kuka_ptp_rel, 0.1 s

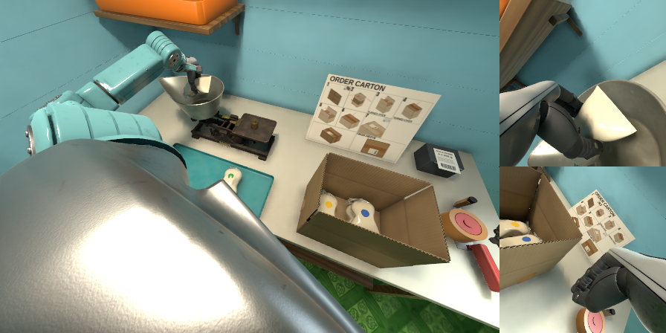R joints 57 44 -42 82 79 -72 -29, 556 -264 240, 0 0 -100, 63 78 0, 0, tips 13 39 123, 21 48 125, 4 50 125. L joints -34 64 49 99 42 -62 40, 360 690 263, 12 13 -98, -68 -71 -18, 41, tips 15 -12 125, 21 -67 125, 4 -69 126. Torso joints 397. Base. Head 49 56. Camera 88 54 641, 37 42 -83, 75 -66 0

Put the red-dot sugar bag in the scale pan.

R: PTP_REL {A1 0.06, A2 -0.02, A3 0.01, A4 -0.04, A5 0.01, A6 -0.05, A7 0.00}
L: PTP_REL {A1 0.54, A2 -0.41, A3 -3.33, A4 -1.33, A5 -1.64, A6 2.86, A7 1.52}
L: GRIP(26.4)
L: SET_thumb({thumb_x -0.1, thumb_y 1.3, thumb_z 0.1})
